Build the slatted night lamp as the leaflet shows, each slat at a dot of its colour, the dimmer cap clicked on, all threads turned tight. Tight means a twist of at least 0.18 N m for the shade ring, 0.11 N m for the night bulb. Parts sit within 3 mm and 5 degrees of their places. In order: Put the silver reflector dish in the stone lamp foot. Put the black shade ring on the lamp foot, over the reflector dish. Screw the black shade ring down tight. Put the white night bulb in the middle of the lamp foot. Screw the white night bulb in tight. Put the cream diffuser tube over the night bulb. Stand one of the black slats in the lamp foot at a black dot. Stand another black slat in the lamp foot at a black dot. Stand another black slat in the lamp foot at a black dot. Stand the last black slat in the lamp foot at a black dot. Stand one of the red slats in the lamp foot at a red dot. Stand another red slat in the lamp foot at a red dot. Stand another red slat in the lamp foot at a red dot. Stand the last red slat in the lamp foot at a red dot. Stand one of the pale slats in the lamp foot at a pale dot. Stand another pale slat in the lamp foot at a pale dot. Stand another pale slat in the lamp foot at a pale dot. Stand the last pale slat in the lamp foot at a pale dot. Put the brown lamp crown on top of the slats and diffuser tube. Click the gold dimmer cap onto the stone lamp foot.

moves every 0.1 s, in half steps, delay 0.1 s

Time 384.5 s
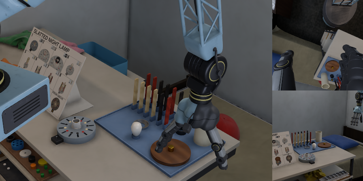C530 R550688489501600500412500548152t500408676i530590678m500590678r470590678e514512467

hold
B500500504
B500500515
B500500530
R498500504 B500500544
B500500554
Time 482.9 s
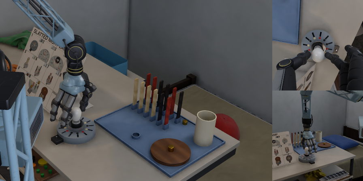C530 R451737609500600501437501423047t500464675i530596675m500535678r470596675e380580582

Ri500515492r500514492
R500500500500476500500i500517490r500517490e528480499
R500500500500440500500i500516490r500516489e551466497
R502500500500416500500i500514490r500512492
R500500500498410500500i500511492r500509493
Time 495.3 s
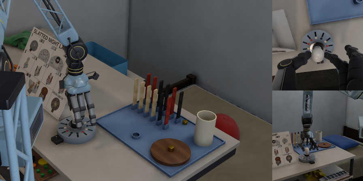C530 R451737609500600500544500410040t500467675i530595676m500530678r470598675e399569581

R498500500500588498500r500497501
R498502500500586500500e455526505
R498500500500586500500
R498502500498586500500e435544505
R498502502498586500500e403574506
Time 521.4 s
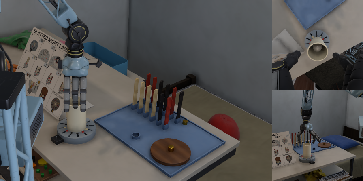C530 R451718609500600498510498401107t500431676i530624657m500562678r470624657e391558573

R500500500t500503500
Rt500503500
R500498500t500502500
R506492501t500505500m500496500
R516484504500498500500t500508500m500493500
R526482505498496500500t500510500m500489500
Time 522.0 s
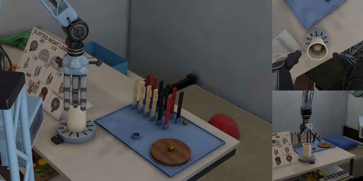C530 R451717609500600498510498401104t500434676i530624657m500561678r470624657e391557572

R533482508498494500500t500510500m500489500
R543482511500494500500t500508500m500489500
R553482512500492500500t500506500m500489500
R565486513500490500500t500506500m500488500
R571490516500486500500t500507500m500488500
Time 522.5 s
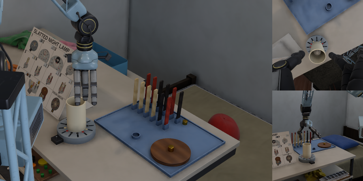C530 R461712611500600497515497401077t500446676i530624657m500546678r470624657e396557573

R577492516500484500500t500510500m500488500
R579490516498482500500t500511500m500488500
R579492516498482500500t500512500m500488500
R579494516500482500500t500512500m500488500
R579496516500480498500t500512500m500494500e549522513
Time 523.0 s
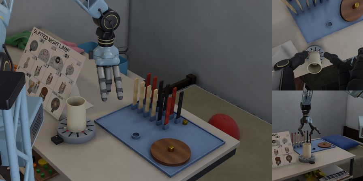C530 R481710616500600496530496405047t500458676i530624657m500529679r470624657e409560576

R579496516500480498500t500513500m500494500e547524513
R576498518500480500500t500513500m500496500
R580496519500480500500t500506499m500498499
R581498517500480498500t500505498i500498502m500489496r500499502
R579500516500480498500t500502500i500501500m500499500r500501500
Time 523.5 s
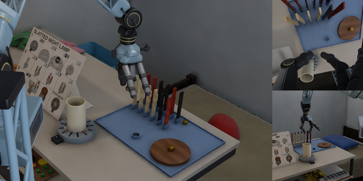C530 R502709621501600495547495412022t500474676i530624657m500519678r470624657e424566579

R577500516500482498500t500504500
R579502514500484498500t500503501
R577504516500486500500t500501500m500498499
R573506516500486500500t500507497i500497502m500487495r500496503
R565510513500488498500t500502500i500501499m500501500r500499500
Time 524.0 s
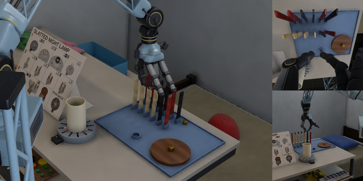C530 R523709625503600494561494421016t500478676i530624658m500518678r470625657e439574581

R555512512502490498500i500502498m500504501r500501499
R541514508i500503497
R533516508500496500500t500499501i500504496r500505496
R524518505r500504496
R514518503502498498500i500503497r500502498
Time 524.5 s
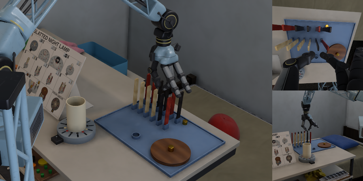C530 R537712628504600494567493426015t500480676i530621660m500518678r470623659e450582581

R506512501
hold
R500500500500500500500i500503497
hold
R500502500i500503497
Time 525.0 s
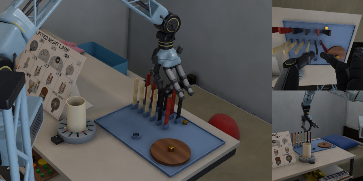C530 R539715628504600495568493427015t500480676i530619662m500518678r470625657e452584582

R500510500i500503497
R500522500498500498500i500506495
R502528500496500498500i500507494
R500528500496500498500e493530513
R500518500
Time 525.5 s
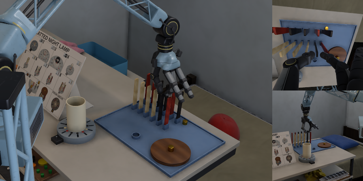C530 R539719628505600493568491427015t500480676i530623659m500518678r470625657e452588583

R500508500500500498500
hold
hold
Rt500502500m500500501
Rt500505500m500496500
Rt500505500
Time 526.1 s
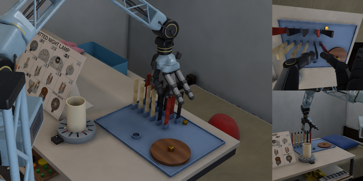C530 R539721628506600493567491427015t500480676i530625657m500518678r470625657e451590584

Rt500505500m500495500
Rt500505500m500495500
Rt500505500
Rt500505500m500495500
Rt500504498i500499501m500493497r500498502
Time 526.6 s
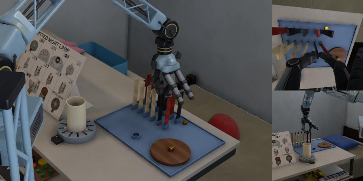C530 R539721628506600493567491427003t500486676i530625657m500513679r470625657e451590584

Rt500508496i500495504m500484493r500493506
Rt500513493i500491507m500478488
Ri500492507m500479489r500493506
R498498504t500514494i500492506m500478490r500492506
R495498508i500492506r500492506
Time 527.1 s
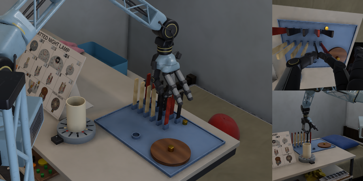C530 R539721628506600493567491427000t500488675i530617664m500511678r470618663e451590584

Ri500492506r500492506
Ri500492505r500492505
R500484500
R500468500
R500454502i500496502r500495503
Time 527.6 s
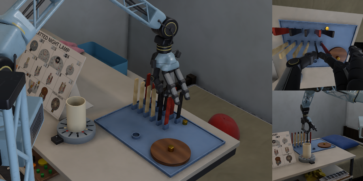C530 R539719629506600493567491427000t500488676i530605672m500511678r470606671e450590584

R498452500i500494503r500494503
R486454497500502500500
R473460493500504500500i500495502
R445466486500508500500i500496502r500497501
R420474481498514500500i500496502r500496501
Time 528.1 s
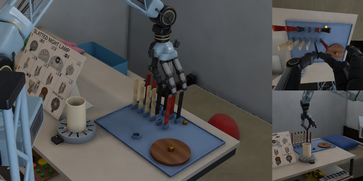C530 R535708628506600494566491425000t500488676i530598675m500511678r470599674e446581582

R396482477498520500500
R382488473498526500500
R376492473498530502500
R376496473498530502500e402466492
R376500471498530500500
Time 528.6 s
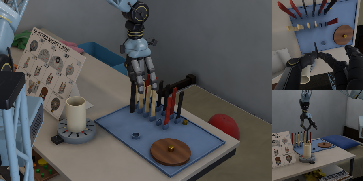C530 R506704622504600492548491413000t500488676i530596676m500511678r470595676e425567580

R376504473498530500500
R382508473498528500500
R390514474498524502500
R412522479498516502500
R435528485500510500500
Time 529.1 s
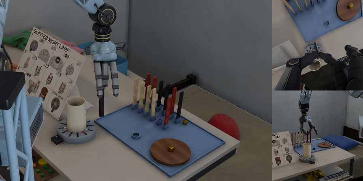C530 R474706614502600491525491404000t500488676i530596676m500511678r470595675e401560576

R465534492
R484536496
R498524500498500502500
hold
R500500500
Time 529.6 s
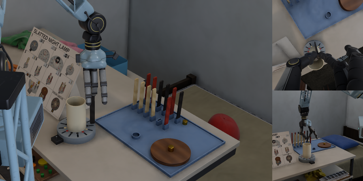C530 R468714613502599490522490403000t500488676i530596676m500511678r470595675e397563577

hold
hold
R500500502498500502500
R498502502496500502500
R498504502496502502500
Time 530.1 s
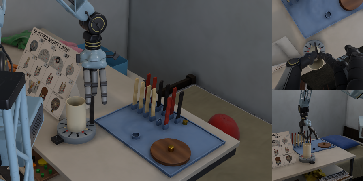C530 R467714613501599489522489403000t500488676i530596676m500511678r470595675e397563577

R498506500
R500508500500500500500
R500510500
R500510500
R500510500
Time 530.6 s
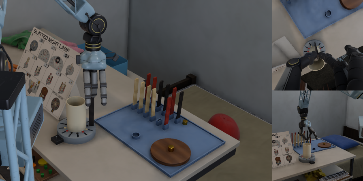C530 R467716613501599488522488403000t500488676i530596676m500511678r470595675e397566579

R500510500
R500510500
R500508500
R500508500
hold
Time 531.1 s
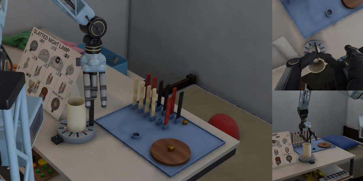C530 R467719613501599488522488403000t500488676i530596676m500511678r470595675e398567580

hold
hold
Rt500511495i500499500m500483492r500499501
Rt500504498m500493497r500499500
Rt500499500i500501500m500500501r500500499
Ri500501500m500501500r500501500
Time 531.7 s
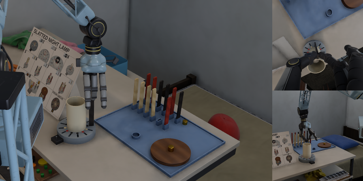C530 R467719613501599488522488403001t500487676i530594676m500511678r470595676e398568580

Rt500499500r500501500
Rm500501499
Rt500497499i500502499m500502499r500501499
Rt500496499m500503499
Rt500497500m500502500
Ri500512493r500512494
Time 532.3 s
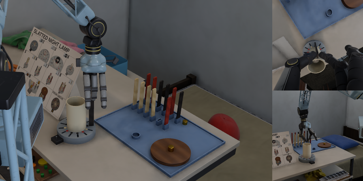C530 R467719613501599488522488403007t500484675i530597676m500515678r470596675e398568580

Ri500517490r500518490
R500494500i500516490r500517490
R500484500i500516489r500517489
R500472498i500512491r500512491e489488493
R502464498i500509493r500508493
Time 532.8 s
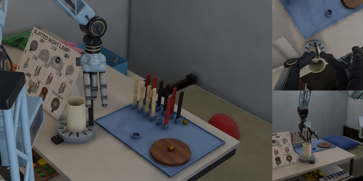C530 R467718614501599488522488403011t500482676i530615665m500516678r470616664e397567579

R508464505i500504496r500503497
R521466512500498500500i500502498r500503497
R542470525500494500500i500502498r500503497
R562478537500490500500i500505496r500503497
R581486547500484500500r500503497
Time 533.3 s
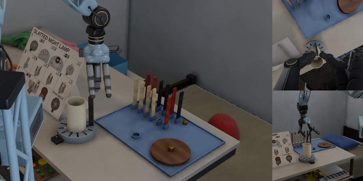C530 R473708617501599488525488404011t500482676i530622660m500516678r470619662e400564578

R597492555502480500500i500502498r500506495
R603496557504478500500
R602498559504476500500r500504497
R602502559504474500500r500503497
R602504561506474501500
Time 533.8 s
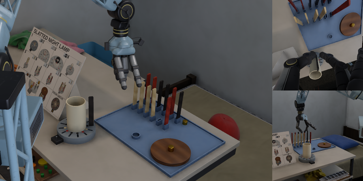C530 R496706630503599489541489409011t500482676i530625657m500516678r470623659e416572583

R604506559506474501500
R604508559504476500500e587564511
R600512559504478500500e590572508
R596518559504480500500e592576502
R585520549504484500500e585574497
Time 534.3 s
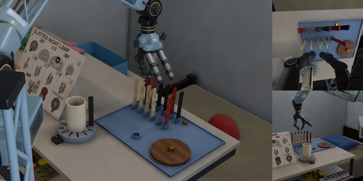C530 R524708646504600492561491421011t500482676i530625657m500516678r470624657e440588586

R568524539504488500500e571570496
R543530527504494500500
R522532516
R507522507
hold
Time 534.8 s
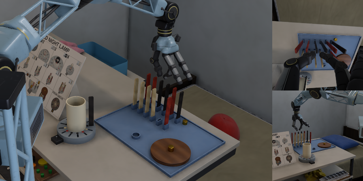C530 R540714656504600494568493427011t500482676i530625657m500516678r470624657e457606586

hold
hold
R500500500
hold
R500504500t500498500m500502500
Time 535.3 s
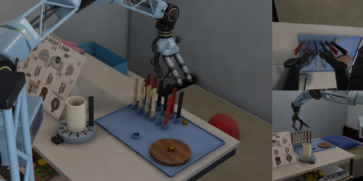C530 R540715656504600495568493427011t500482676i530625657m500516678r470624657e458606586

R500516500500498498500
R500526500
R498528500498500498500
R498520498t500499500
R498510498498500498500
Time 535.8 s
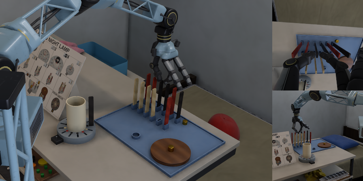C530 R540720656506600494568492427014t500480676i530625657m500518678r470624657e458609586

hold
R500500500
hold
Rt500503500m500497500
Rt500505500m500495500
hold
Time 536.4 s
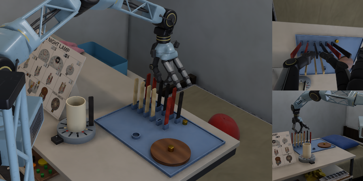C530 R540721656506600493568491427013t500481676i530625657m500517678r470624657e457610586

Rt500505500m500495500
Rt500505500m500495500
Rt500505500m500495500
Rt500502499m500496498
Rt500506497i500495504m500488494r500495504
Rt500511494i500493506m500481490r500493506
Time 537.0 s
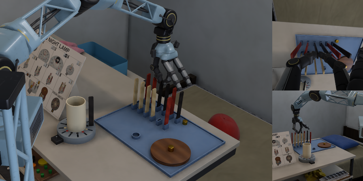C530 R540721656506600493568491427003t500486676i530625657m500512679r470624657e457610586

Rt500513493i500493506m500479489r500493506
R500498502t500513494i500492506m500479490r500492506
R497498508i500492506r500492506
R495500508i500492506r500492506
Ri500492505r500492505
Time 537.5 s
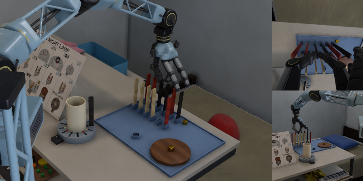C530 R539721656506600493568491427000t500487675i530614665m500510677r470614665e457610586

R500492502i500492505r500492505
R500474500i500492505r500492505
R500458500i500492505r500492505
R500450500
R500442500
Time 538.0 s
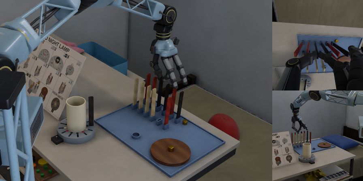C530 R539717657506600493568491427000t500487675i530603673m500510677r470603673e456607586

R496432498
R490418497500498500500
R483412494500496500500
R475410491500492500500e463432492
R465412484500486500500e453426491
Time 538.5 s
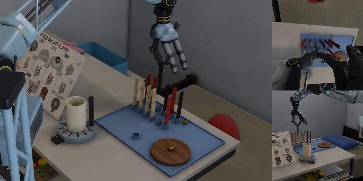C530 R537698656507600494569491428000t500487675i530599675m500510677r470599675e452594585

R450418481498480500500
R436426475498474500500
R429438472498466502500
R423450468498460502500
R419462467498456500500
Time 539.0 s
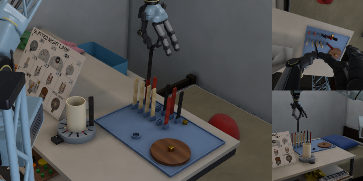C530 R523677651508600496582491444000t500487675i530599675m500510677r470599675e437571580

R413472467498450500500
R406480462498442502500
R400488457498432502500
R392494454498426500500
R382498453500420500500
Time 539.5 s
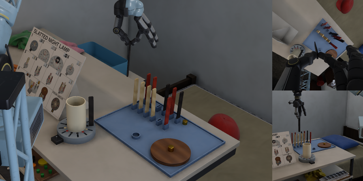C530 R500671641509600500599491491000t500487675i530599675m500510677r470599675e422548567

R379500451498416502500
R381500449498416502500
R381502451498418502500
R381502451498422502500
R386504454498430502500
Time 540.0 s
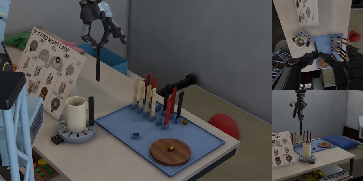C530 R468671628508599506578490562000t500487675i530599675m500510677r470599675e414529548

R398510457500442502500
R411524462500456502500
R425538470500466502500
R438552475498476502500
R456566481498484502500
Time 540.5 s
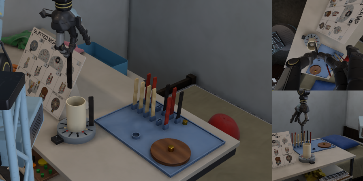C530 R441676617504599510537490592000t500487675i530599675m500510677r470599675e411522538

R471580487500490500500
R485594494
R492604497500498502500
R498604498
R500590498
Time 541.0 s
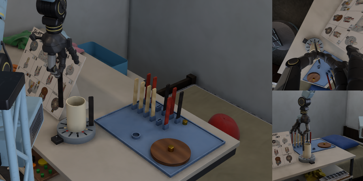C530 R434701614503600509529491595000t500487675i530599675m500510677r470599675e414535555

R500568500
R500542500
R500518500
hold
hold
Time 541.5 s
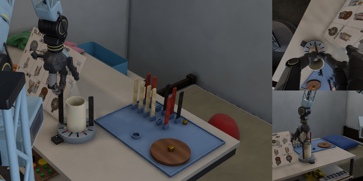C530 R434714614503600509529491595000t500487675i530599675m500510677r470599675e416541561

hold
hold
hold
R500500500502502496500
R502502500505502494500
hold
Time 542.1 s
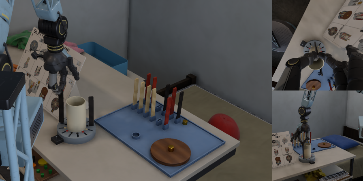C530 R434714614504599510529490595000t500487675i530599675m500510677r470599675e415541561

R500504500502500498500
R502508500
R500510498
R500510498
R500510500
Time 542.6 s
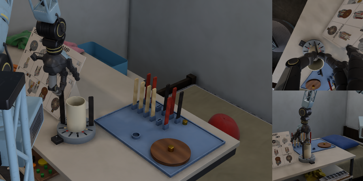C530 R434716614506599512529487595000t500487675i530599675m500510677r470599675e414542562

R500510500
R500510500
R500508500
R500508500
R500506500
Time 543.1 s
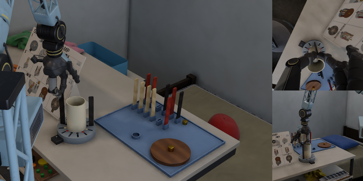C530 R434718614506599511530487595000t500487675i530599675m500510677r470599675e415544564

hold
hold
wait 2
Rt500510496m500484493
Rt500504499m500494498
Rt500499500m500501500
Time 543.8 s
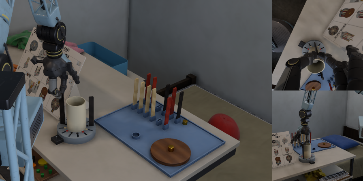C530 R434719614506599512529487595001t500487675i530599675m500511678r470599675e415544564

hold
Rt500499499
Rm500500499
Rt500498500m500501500
Rt500498500
Rm500501500
R500492500i500505497m500501500r500505497
